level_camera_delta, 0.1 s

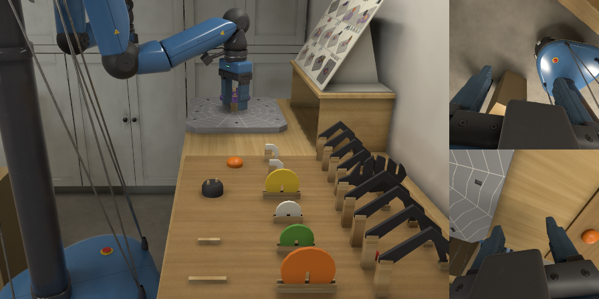R 31 351 1203, 0 100 1, 58 1 -81, 64. L -381 344 1712, 0 100 1, 39 1 -92, 94. Base. Camera 470, 0 38 92, 100 -1 0

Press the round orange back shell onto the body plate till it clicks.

R499511439499527500500 L500500500 B500500500
